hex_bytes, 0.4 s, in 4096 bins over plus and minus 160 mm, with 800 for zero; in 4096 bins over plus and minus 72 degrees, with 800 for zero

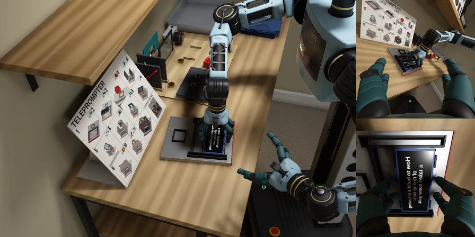R 83 985 926, -2 100 1, 99 2 -15, 77, tips 19 -48 131, 19 46 131, -19 46 131, -19 -48 131. L 185 810 672, -51 20 83, 66 -53 53, 112, tips 19 66 131, 19 -66 131, -19 -66 131, -19 66 131. Base. Camera 1024, -4 69 72, 100 5 0

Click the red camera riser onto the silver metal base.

9BF7C66AB8027FF82B4278008008008008008008008008008008108018007FD7FD800800800000800800800800800800800800800800800800800800800
